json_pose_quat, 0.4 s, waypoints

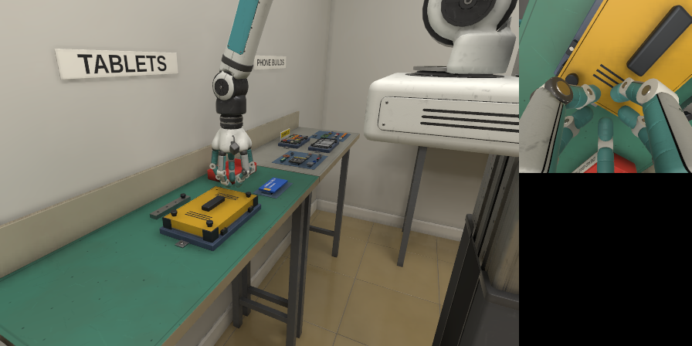R 528 -25 89, 0 0 -100, 95 -31 0, 28, tips 0 -22 146, 21 -7 146, 13 18 147, -13 18 146, -21 -7 146. Base. Camera 105 640 401, 43 -83 -35, -89 -46 1
{"arm": {"position": [0.528, -0.025, 0.089], "rotation": [0.002, 0.810, 0.586, 0.001], "gripper": 0.028, "thumb": [0.000, -0.022, 0.146], "index": [0.021, -0.007, 0.146], "middle": [0.013, 0.018, 0.147], "ring": [-0.013, 0.018, 0.146], "little": [-0.021, -0.007, 0.146]}, "base": [0.000, 0.000, 0.000]}

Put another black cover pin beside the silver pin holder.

{"arm": {"position": [0.483, -0.033, 0.068], "rotation": [0.001, 0.811, 0.585, -0.001], "index": [0.021, -0.007, 0.147]}}
